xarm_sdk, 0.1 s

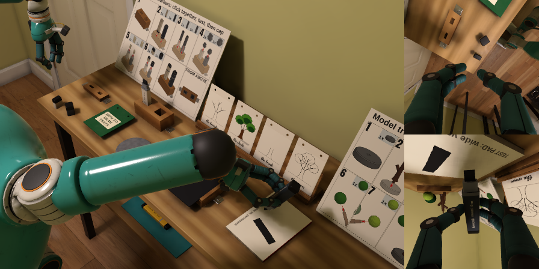R 541 -456 86, 41 -84 -37, 90 44 0, 20, tips 0 -19 144, 12 19 146, -12 19 146. L 396 325 164, 1 0 -100, -87 -49 -1, 19, tips 0 19 146, 12 -17 147, -12 -17 146. Base. Camera -109 -860 980, 51 53 -68, 72 -69 1
right.set_servo_cartesian([541.1, -456.2, 85.7, 179.3, 68.5, 115.4])
right.set_gripper_position(138)
right.move_thumb(0.0, -18.6, 144.3)
right.move_index(11.5, 18.9, 146.1)
right.move_middle(-11.5, 19.1, 146.2)
left.set_servo_cartesian([396.4, 325.0, 164.0, -179.6, -0.5, -60.8])
left.set_gripper_position(127)
left.move_thumb(0.0, 18.6, 145.7)
left.move_index(11.5, -17.3, 146.5)
left.move_middle(-11.5, -17.3, 146.4)
base.move(0.0, 0.0, 0.0)

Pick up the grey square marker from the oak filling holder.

right.set_servo_cartesian([539.9, -454.8, 81.3, 178.2, 68.9, 115.6])
right.set_gripper_position(38)
right.move_thumb(0.0, 9.4, 129.3)
right.move_index(11.5, -5.2, 136.1)
right.move_middle(-11.5, -4.9, 136.2)
left.set_servo_cartesian([396.6, 325.2, 163.8, -179.6, -0.5, -60.8])
left.set_gripper_position(126)
left.move_thumb(0.0, 18.7, 145.9)
left.move_index(11.5, -17.4, 146.4)
left.move_middle(-11.5, -17.0, 146.5)
base.move(0.1, 0.0, 0.0)
